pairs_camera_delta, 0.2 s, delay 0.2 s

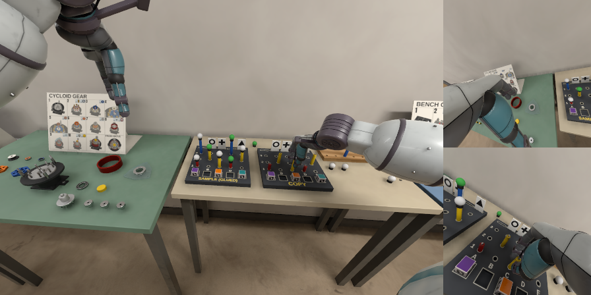R 310 61 730, -4 80 60, 7 -60 80, 0, tips 21 46 153, 34 69 155, 9 64 154. L -249 -117 427, 0 83 56, 50 48 -72, 119, tips 22 14 152, 30 -130 154, 6 -130 154. Base. Camera 1351, 0 -83 -56

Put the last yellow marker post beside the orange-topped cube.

R: position x=+0 y=+0 z=+0 grip=+4 thumb thumb_x=+0 thumb_y=-1 thumb_z=+0 index index_x=+0 index_y=+2 index_z=+0 middle middle_x=+0 middle_y=+3 middle_z=+0 | base forward=+0 left=+0 turn_left=+0.0
